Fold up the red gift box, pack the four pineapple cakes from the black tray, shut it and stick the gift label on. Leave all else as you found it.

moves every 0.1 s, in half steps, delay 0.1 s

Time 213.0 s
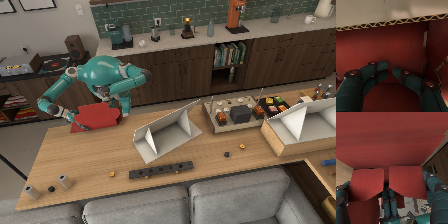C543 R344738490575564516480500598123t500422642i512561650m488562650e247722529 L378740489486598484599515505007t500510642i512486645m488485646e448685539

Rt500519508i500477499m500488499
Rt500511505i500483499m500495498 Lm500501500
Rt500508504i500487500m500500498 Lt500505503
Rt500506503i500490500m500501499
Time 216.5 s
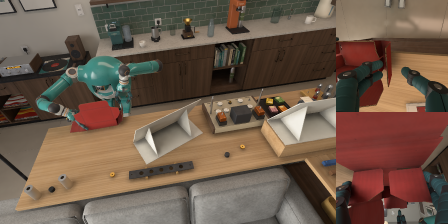C543 R342739492576564511486500599126t500418642i512562646m488565646e243722532 L408709505477597490597524509034t500526646i512475647m488475647e467679564

L541546507496504514500
L527558505496502518500
L493558498498500520500
L461536491499500515500
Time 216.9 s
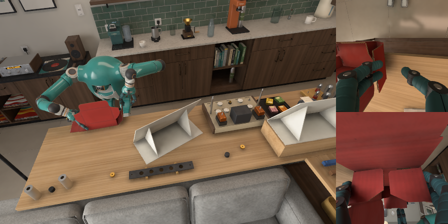C543 R343739492576564511486500599126t500418642i512562646m488565646e243722532 L413719506467594488594534507034t500526646i512475647m488475647e473683573

L444510486500502511500
L437498484500502511500e484494467
L438500482501500510500e481492464
L444510480501502510500
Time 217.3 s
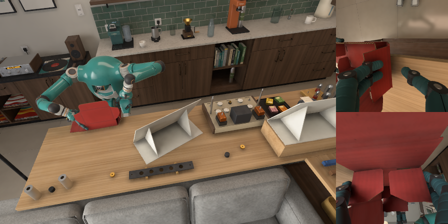C543 R342739492576564511486500599126t500418642i512562646m488565646e243722532 L402722504460591489591541506034t500526646i512475647m488475647e471683568

L452522479504502511500
L462530482503502508500
L469532484501500497500
L478534486504500475500
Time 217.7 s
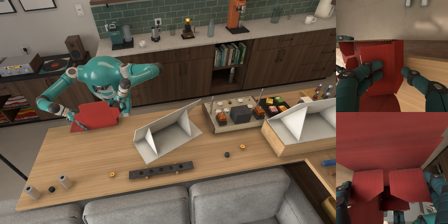C543 R342739492576564511486500599126t500418642i512562646m488565646e243722532 L391726499454588491588547506034t500526646i512476646m488475646e466684559

L485536488509500454500
L488536491511500441500
L490534495509500442500
L495522498506500462500e447482457
